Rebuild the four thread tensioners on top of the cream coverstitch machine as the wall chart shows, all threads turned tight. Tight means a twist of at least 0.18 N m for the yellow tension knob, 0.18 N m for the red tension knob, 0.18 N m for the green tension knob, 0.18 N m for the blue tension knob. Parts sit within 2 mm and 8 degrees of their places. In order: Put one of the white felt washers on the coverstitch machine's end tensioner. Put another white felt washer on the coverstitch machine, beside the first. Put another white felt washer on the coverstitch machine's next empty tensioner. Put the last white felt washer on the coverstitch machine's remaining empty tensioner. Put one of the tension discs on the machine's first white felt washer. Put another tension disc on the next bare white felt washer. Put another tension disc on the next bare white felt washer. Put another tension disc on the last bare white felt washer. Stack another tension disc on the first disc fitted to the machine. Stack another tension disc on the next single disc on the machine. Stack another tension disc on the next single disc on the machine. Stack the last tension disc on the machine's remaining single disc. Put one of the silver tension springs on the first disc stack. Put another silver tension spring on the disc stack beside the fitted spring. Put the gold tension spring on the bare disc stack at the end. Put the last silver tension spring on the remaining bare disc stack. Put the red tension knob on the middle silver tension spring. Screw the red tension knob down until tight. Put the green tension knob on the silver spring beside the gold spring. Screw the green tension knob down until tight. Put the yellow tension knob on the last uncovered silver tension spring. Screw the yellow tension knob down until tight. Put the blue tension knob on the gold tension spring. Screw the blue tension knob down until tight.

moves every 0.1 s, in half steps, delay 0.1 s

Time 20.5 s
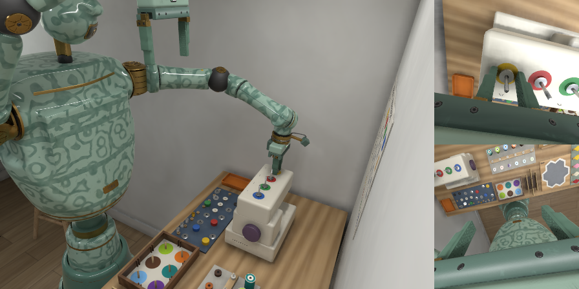C527 R476536418505600497450500413110e413510389 L563653494500600500452500413031e505577531

L489414507
L475414514
L449442529
L425480543
L415516550
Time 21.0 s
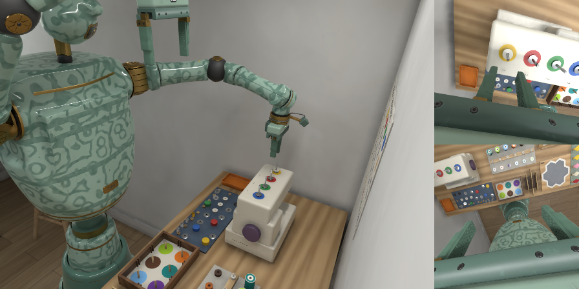C527 R476536417505600497450500413110e413510389 L558635496501600500452500412031e501568541

L417538548
L426560541
L436574536e470518543
L447582531
L451586529
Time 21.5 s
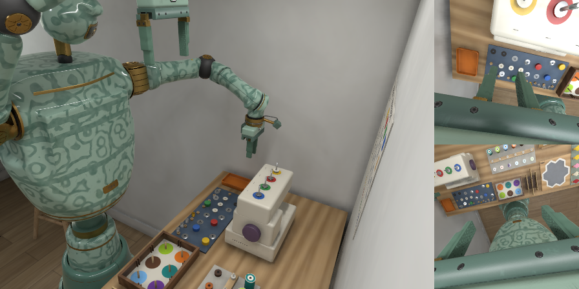C527 R475536418505600497450500413110e413510389 L538646508501600500452500412031e491572559

L453590527
L455590524
L460590522
L464592520
L466594521
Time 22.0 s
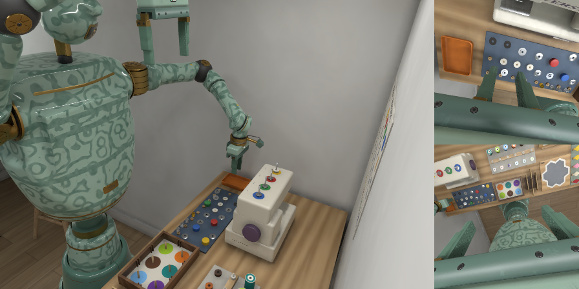C527 R475536418505600497450500413110e413510389 L525672515500600500452500413031e487580563

L466594519
L472590515e517526476
L479584512
L487568507
L494552503
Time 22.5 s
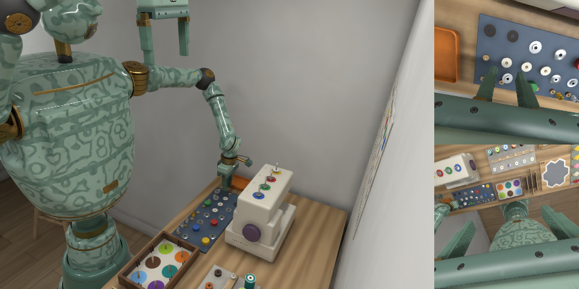C527 R475536418505600497450500413110e413510389 L518694519500600500451500413031e490585558

L498528500
hold
L500498500498498500500
hold
L500498500500500500500
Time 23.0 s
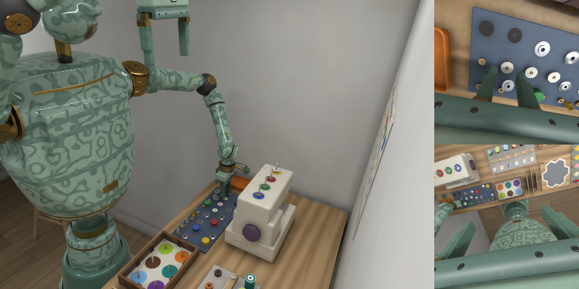C527 R475536418505600497450500413110e413510389 L518702520500600500452500413031e492589555

hold
L500500498
L500512498
L500526498
L500530500
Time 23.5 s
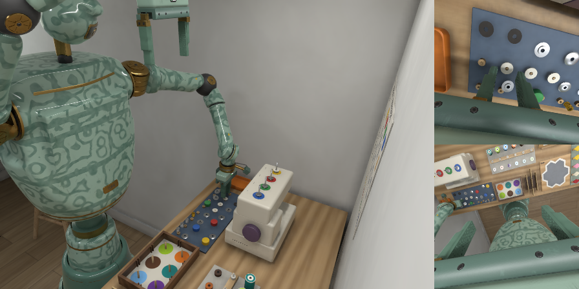C527 R475536418505600497450500413110e413510389 L518703520500600500452500413031e492590554

L500528500
L498522500
L500514500
L500506500
hold
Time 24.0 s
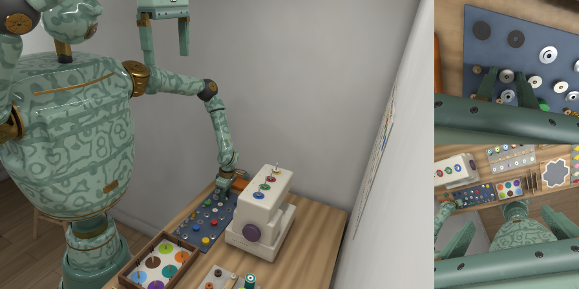C527 R475536418505600497450500413110e413510389 L518709520500600500452500413031e493594551

hold
L500500500
L500498500
L500498500500500500487
hold
hold
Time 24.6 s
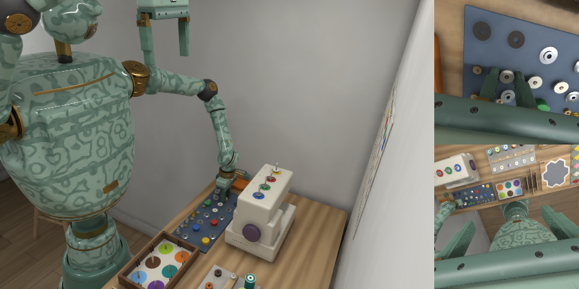C527 R476536418505600497450500413110e413510389 L518709520500600500452500413022e493594551

hold
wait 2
L500482498
L500452496
L505424490
L510408483
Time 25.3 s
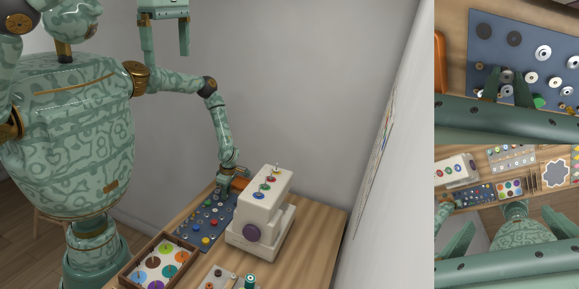C527 R476536418505600497450500413110e413510389 L518702519501600500452500413022e493591553

L515402475
L517398470e494458518
L517398468
L520400466
L522402466
